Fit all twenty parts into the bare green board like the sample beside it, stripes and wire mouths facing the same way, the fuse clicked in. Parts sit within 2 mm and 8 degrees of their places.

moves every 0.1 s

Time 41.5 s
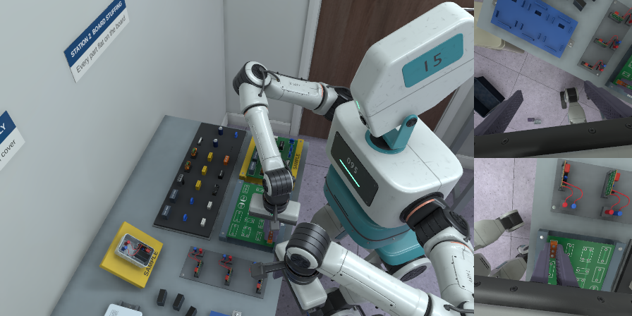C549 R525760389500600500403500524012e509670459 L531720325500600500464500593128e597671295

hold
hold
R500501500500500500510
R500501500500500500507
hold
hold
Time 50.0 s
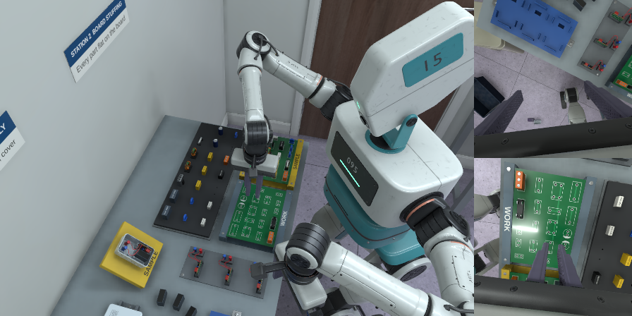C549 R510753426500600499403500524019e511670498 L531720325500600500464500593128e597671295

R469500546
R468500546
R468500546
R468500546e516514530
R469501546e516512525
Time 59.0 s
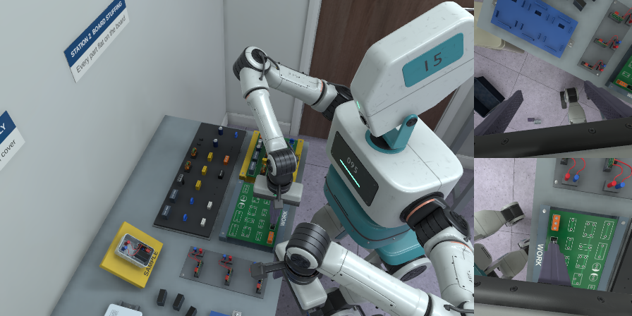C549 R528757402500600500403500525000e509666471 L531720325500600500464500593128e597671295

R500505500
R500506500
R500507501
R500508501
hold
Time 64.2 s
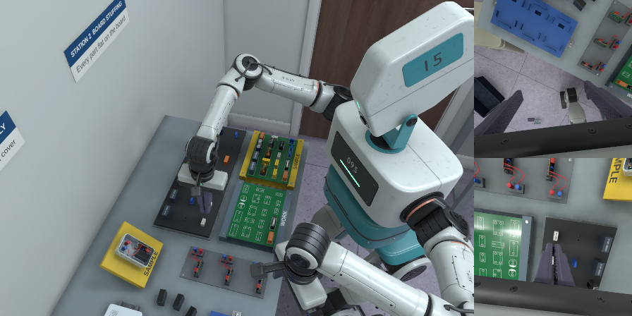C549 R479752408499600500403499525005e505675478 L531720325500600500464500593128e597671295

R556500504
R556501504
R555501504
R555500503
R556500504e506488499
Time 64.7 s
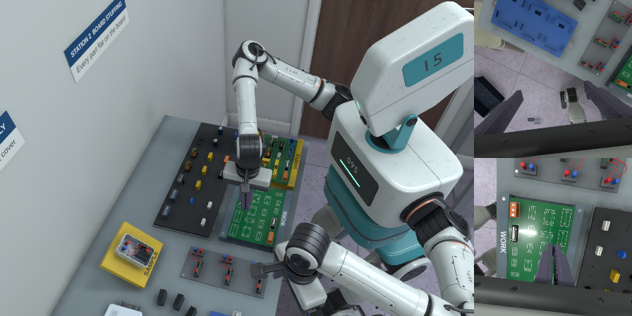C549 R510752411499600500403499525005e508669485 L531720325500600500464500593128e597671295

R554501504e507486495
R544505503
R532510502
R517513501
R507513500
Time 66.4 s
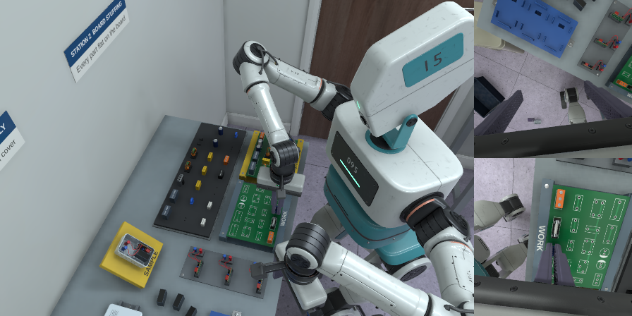C549 R530760413500600500403500525005e508667480 L531720325500600500464500593128e597671295

hold
R500501501500500500510
R500501501500500500507
hold
hold
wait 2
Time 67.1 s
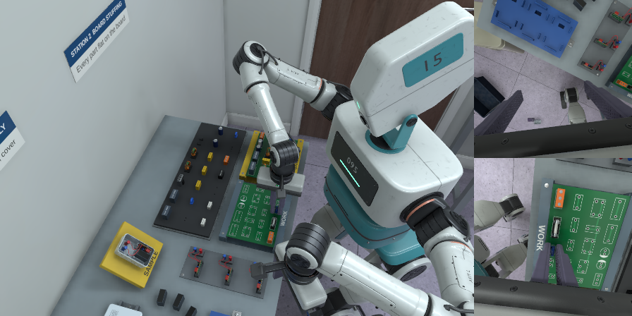C549 R530761413500600500403500525012e508667480 L531720325500600500464500593128e597671295

R500497500
R500490500
R500485499
R499484500
R493488501
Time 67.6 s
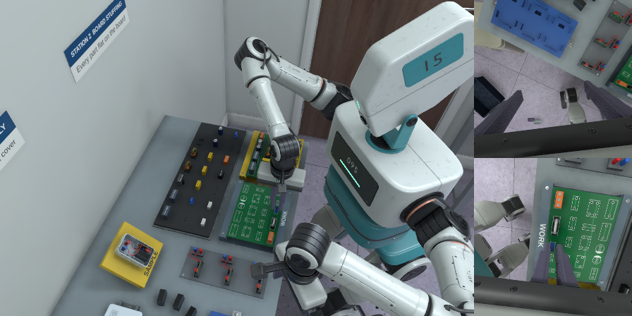C549 R530754413500600500403500525012e510665482 L531720325500600500464500593128e597671295

R481494503
R469499505501500500516
R457501507e498508513
R449501508e498509514
R447500508e497511512
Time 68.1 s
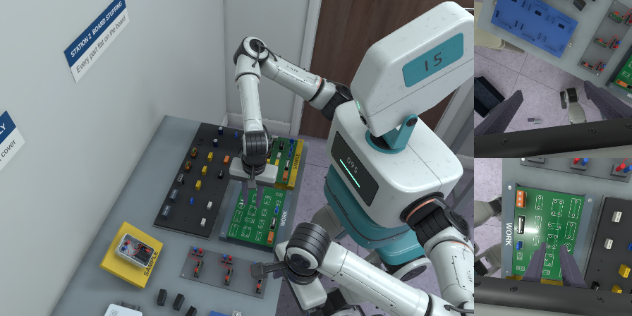C549 R508754416500600500403500525028e509669488 L531720325500600500464500593128e597671295

R446500509e497510508
R446500508
R446500508
R446500509
R448501508
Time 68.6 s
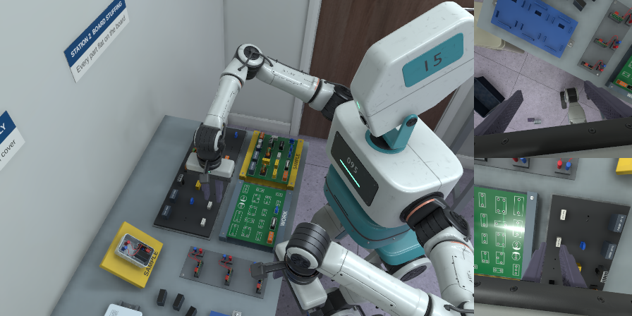C549 R478754420501600501403500525028e506676489 L531720325500600500464500593128e597671295

R452503507
R460505505
R475509503
R488509501
R495505500
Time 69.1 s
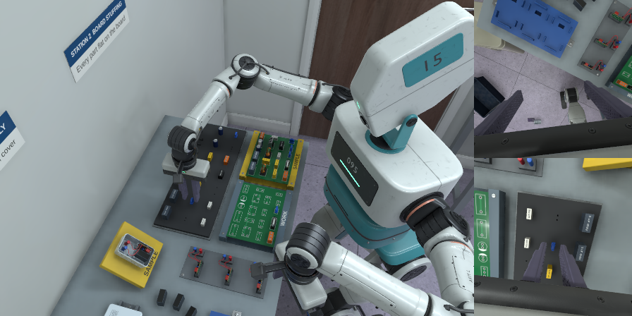C549 R463757422500600501403500525028e503681484 L531720325500600500464500593128e597671295

hold
hold
R501510499
R501519500e499504500
R501515500
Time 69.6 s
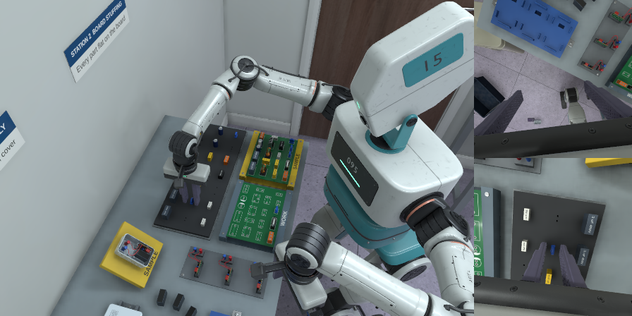C549 R463763422500600501403500525028e503682484 L531720325500600500464500593128e597671295

R500506499
hold
hold
R500499500499500500472
hold
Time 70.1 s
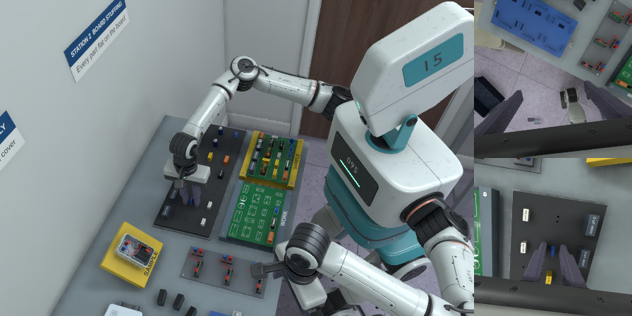C549 R463763422500600500403500525028e503683484 L531720325500600500464500593128e597671295

R500500500
hold
hold
hold
R500499500
R500492500
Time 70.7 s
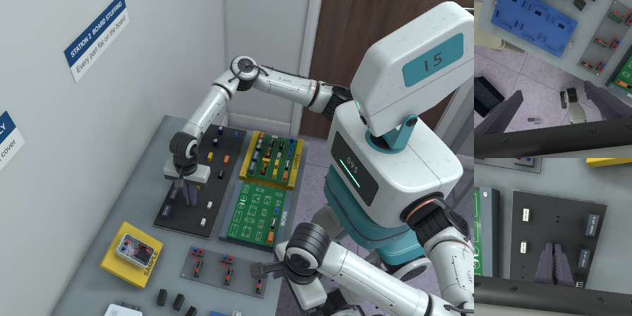C549 R463763422500600500403500525005e503683484 L531720325500600500464500593128e597671295

R501484500
R509477500
R519475499
R533482499
R546493498501500499500
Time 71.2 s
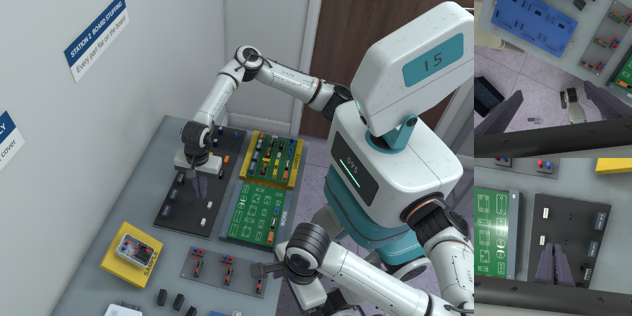C549 R474752422499600500403499525005e505677489 L531720325500600500464500593128e597671295

R553499498
R556500497e508489512
R556500498e508488509
R556500498e506490505
R556500497e505490501
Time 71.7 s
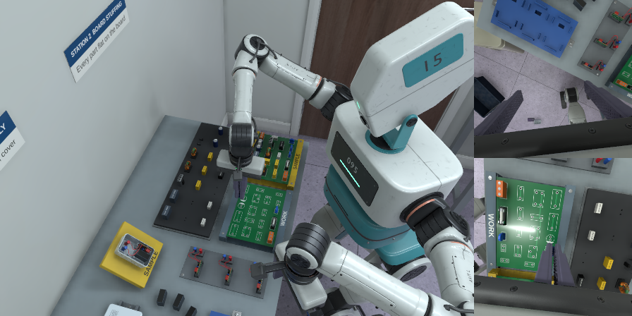C549 R505752421499600500403499525005e509671494 L531720325500600500464500593128e597671295

R556501497e504489497
R555501497e503489494
R551500497e503489490
R539500498e502491491
R525501499e501494493
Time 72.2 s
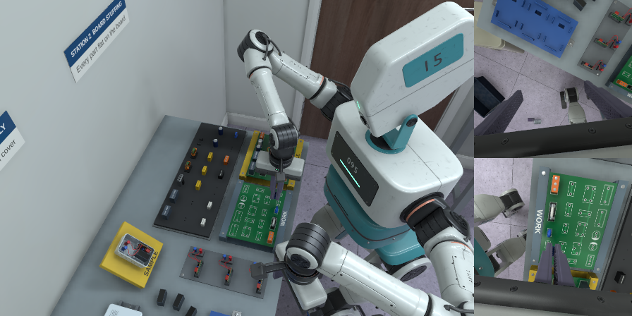C549 R531752420499600501403499525005e512665490 L531720325500600500464500593128e597671295

R512505499
R504510499
R500513500
R500513500
R500507500
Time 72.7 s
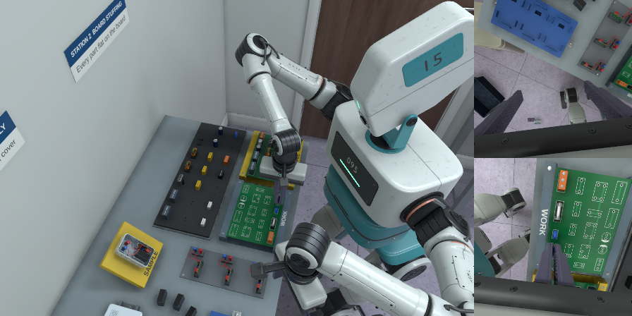C549 R533758420500600501403500525005e510666488 L531720325500600500464500593128e597671295

R500502500
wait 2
R500501500
R500502499
R499504499
R499505499
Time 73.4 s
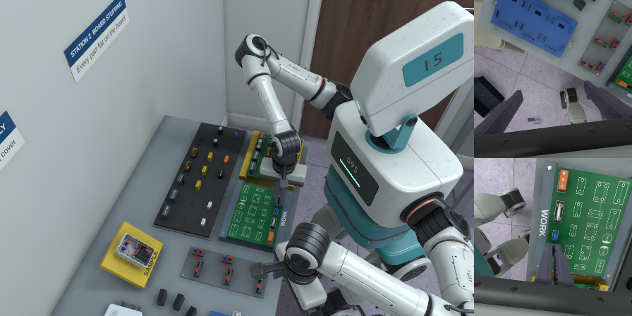C549 R532759420500600501403500525005e510667487 L531720325500600500464500593128e597671295

R500505500
R500504500
hold
hold
R500501500499500500510
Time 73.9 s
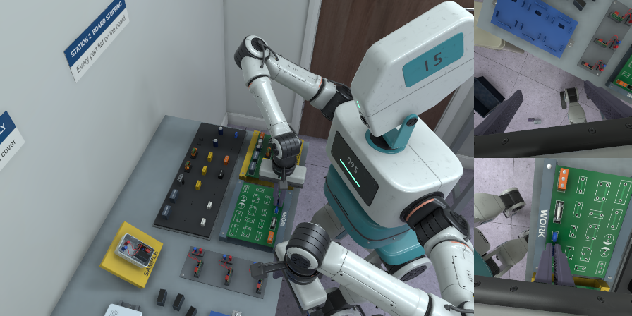C549 R532760420500600500403500525005e509667487 L531720325500600500464500593128e597671295

R500501500499500500507
hold
hold
hold
hold
R500497500
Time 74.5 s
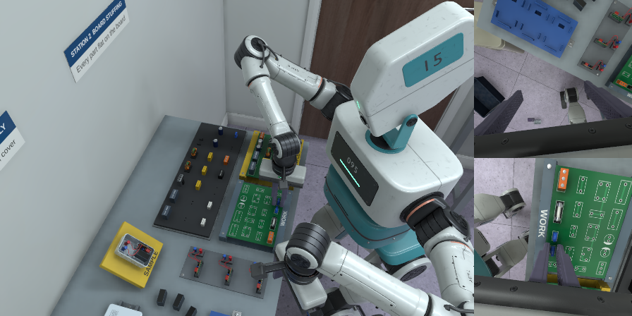C549 R532760420500600500403500525015e509667487 L531720325500600500464500593128e597671295

R500490500
R500482500
R499476501
R497477507
R492487519
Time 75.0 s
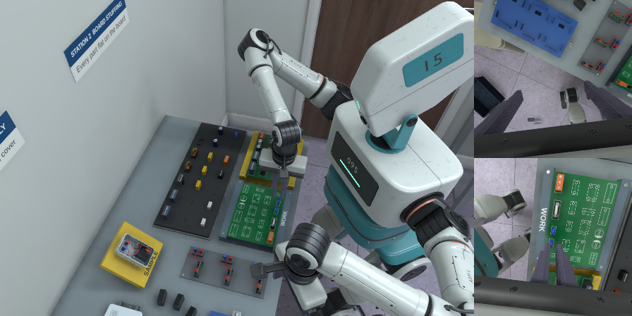C549 R532751421500600499403500525012e512665492 L531720325500600500464500593128e597671295

R487496532501500500516e510506537
R482499543e515513549
R479499549e519522556
R478500551e523528556
R478501551e527530551
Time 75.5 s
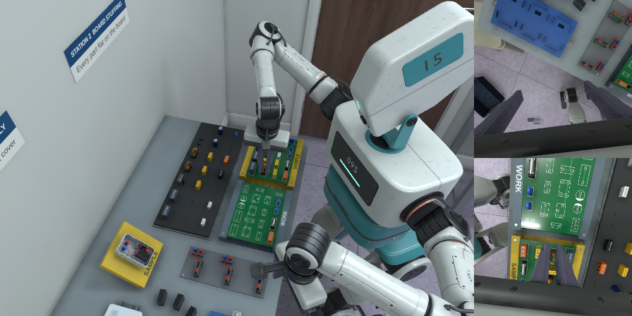C549 R520750447500600499403501525012e520675520 L531720325500600500464500593128e597671295

R478501551e531531547
R477500552
R477500552
R478500552
R478500552
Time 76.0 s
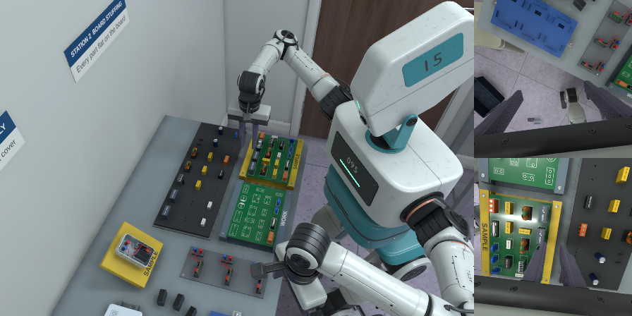C549 R507750475500600499403501525028e538694541 L531720325500600500464500593128e597671295

R478500551
R478501549
R481504542
R487511529
R493516516
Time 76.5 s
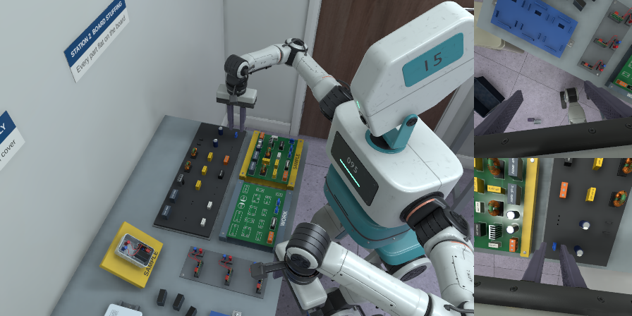C549 R498753496501600499403501525028e549706547 L531720325500600500464500593128e597671295

R497516507
R499512501
R500506500
hold
hold
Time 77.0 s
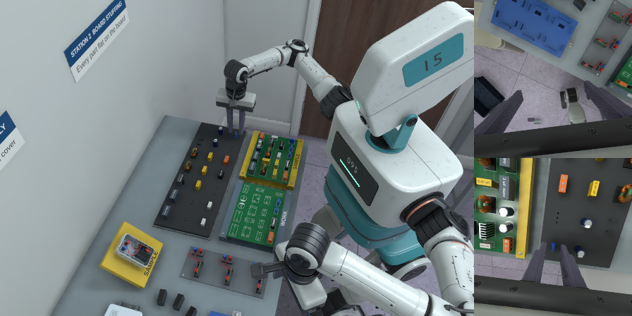C549 R498757497500600500403500525028e550707547 L531720325500600500464500593128e597671295

R499510500
R499519500
R500515500
R500506500
R500502500
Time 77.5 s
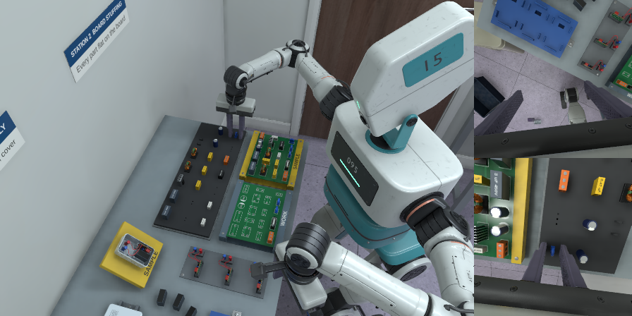C549 R497763497500600500403500525028e551708548 L531720325500600500464500593128e597671295

hold
hold
R500500500500500500472
hold
hold
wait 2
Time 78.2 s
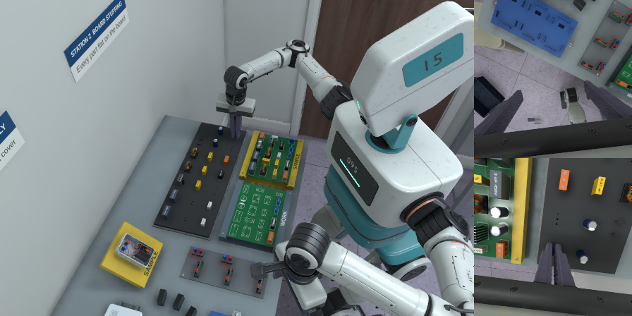C549 R497763497500600500403500525005e551708548 L531720325500600500464500593128e597671295

hold
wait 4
R500492500
R500482500
R500473499500499500500
R502469496500497500500
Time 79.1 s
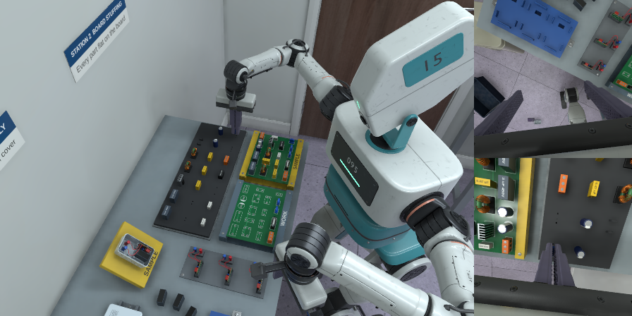C549 R497756497500600500403500524005e550706547 L531720325500600500464500593128e597671295

R508474485500490500500
R514482473500482499500
R520491462500475499500
R524498454500470500500
R525500451499468500500
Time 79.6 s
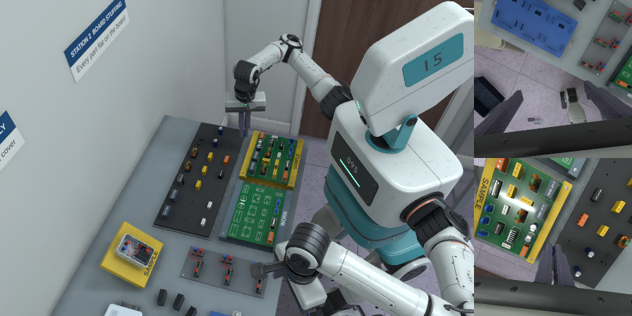C549 R506748481499600501401499487005e542699544 L531720325500600500464500593128e597671295

R526500450499468499500e474470482
R526500450499467499500e472465477
R526500450499467499500e469468471
R526501449499467499500e466470464
R526501449499467499500e467469457
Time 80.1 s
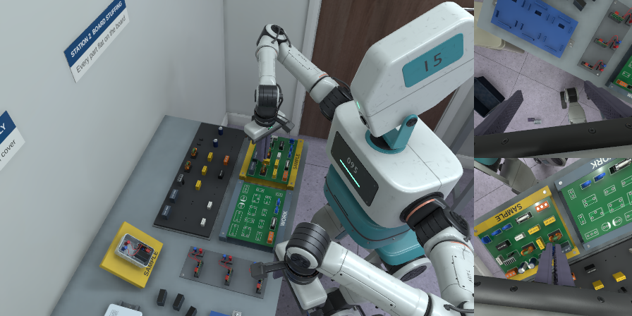C549 R521748454499600501428501431005e525681528 L531720325500600500464500593128e597671295

R526502450498468499500e470473451
R525506452498469499500e473479448
R521515459499474499500
R516522469499481499500
R508521482498489500500
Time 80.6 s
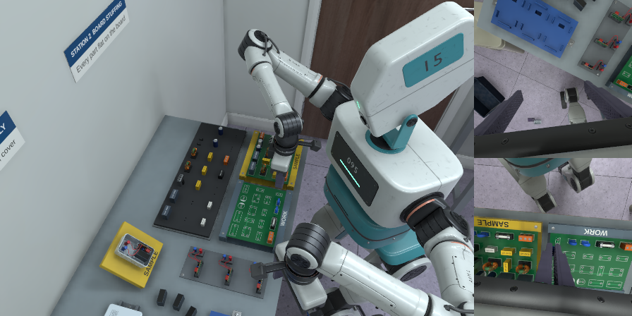C549 R534754431500600502472501404005e511671500 L531720325500600500464500593128e597671295

R502516494498496500500
R500508499
hold
R500500500
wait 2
R500501500
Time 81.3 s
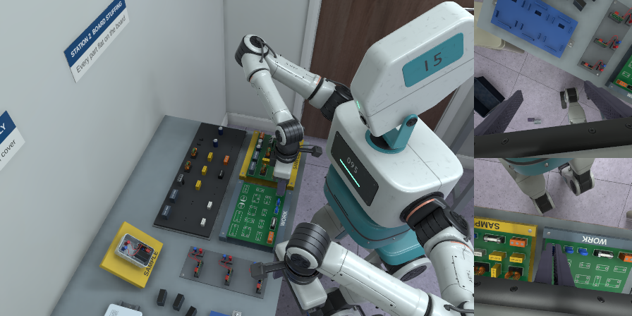C549 R535758430500600500476500403005e509674498 L531720325500600500464500593128e597671295

R500503500
R500504500
R500505500
R500506500
R500504500
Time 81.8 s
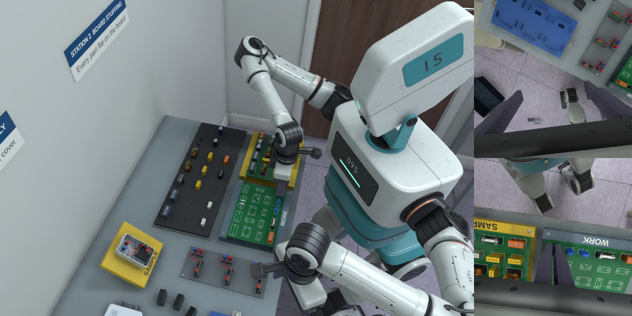C549 R535760430500600500476500403005e509675498 L531720325500600500464500593128e597671295

hold
hold
R500501500500500500510
R500501500500500500507
hold
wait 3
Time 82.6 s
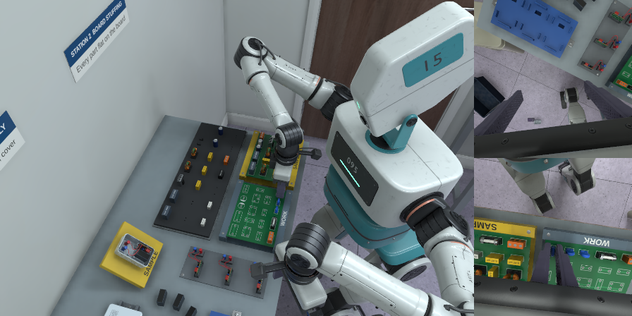C549 R535761430500600500476500403012e509675498 L531720325500600500464500593128e597671295

hold
hold
R500492500
R499484500
R499480500
R497482502500503500500e507491507
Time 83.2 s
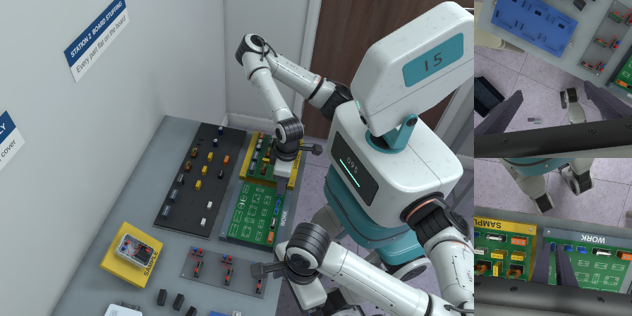C549 R535755430500600500476500403012e510673499 L531720325500600500464500593128e597671295

R487489510501511500500e508497516
R475497518501519500521e509506527
R465500525500526499500e513512535
R458500530500532500500
R455500532500535501500
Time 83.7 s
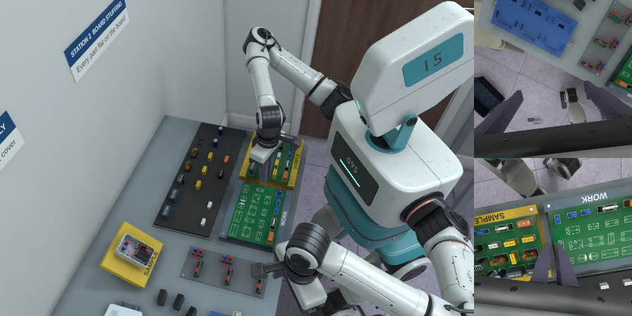C549 R519752440501600500439500420022e516676515 L531720325500600500464500593128e597671295

R454501532501535501500
R454500533501535500500
R454500533501535500500e512509517
R454501533501535501500e509507512
R455500532501534501500e506505508
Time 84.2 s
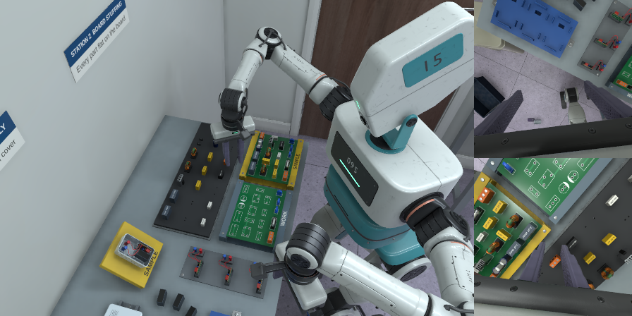C549 R494752457501600500403501476033e523683527 L531720325500600500464500593128e597671295

R457500531501533501500
R459500527501530502500
R471505520501522501500
R483510511501513501500
R492513504500506501500
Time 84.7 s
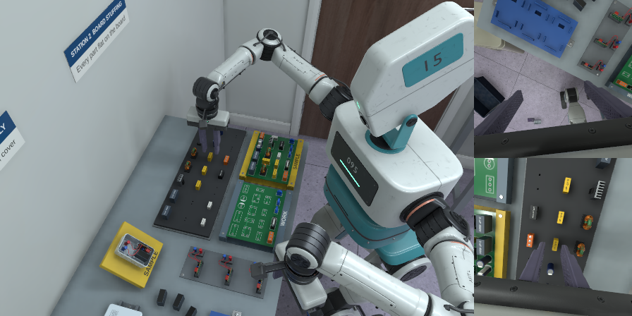C549 R476755470501600500403501523033e523686528 L531720325500600500464500593128e597671295

R498512501
R500508500
hold
hold
hold
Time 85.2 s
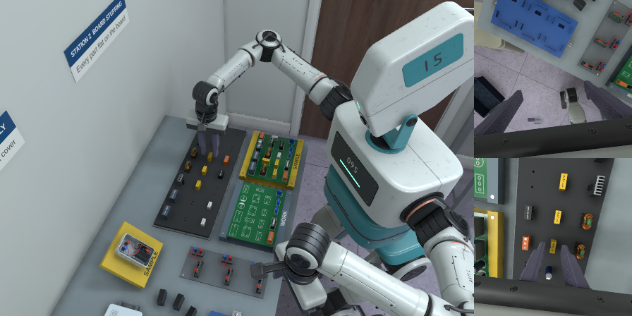C549 R475758470500600500403500525033e523687528 L531720325500600500464500593128e597671295

R500509500
R500517500
R500515501
R500507500
hold
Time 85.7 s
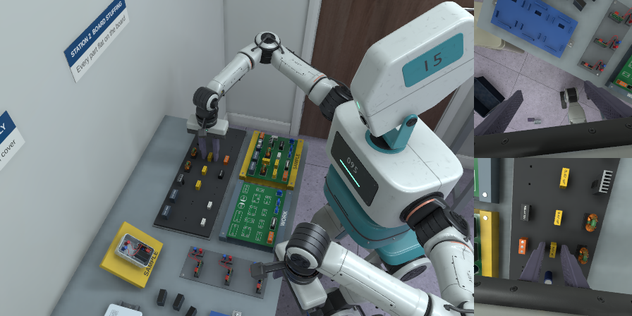C549 R475764470500600500403500525033e523688528 L531720325500600500464500593128e597671295

hold
R500500500500500500475
hold
hold
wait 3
R500499500
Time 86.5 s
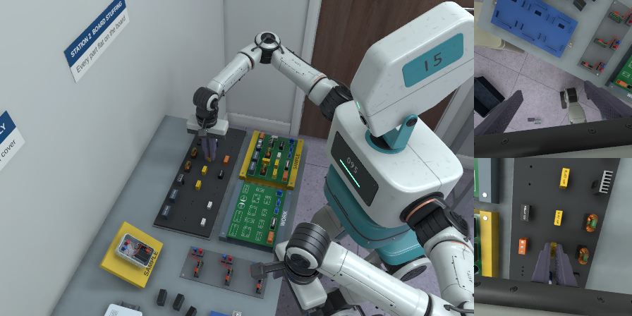C549 R475764470500600500403500525010e523688528 L531720325500600500464500593128e597671295

R500492500
R500485499
R504480493e499490496
R508479484e497487493
R514487471e492487487
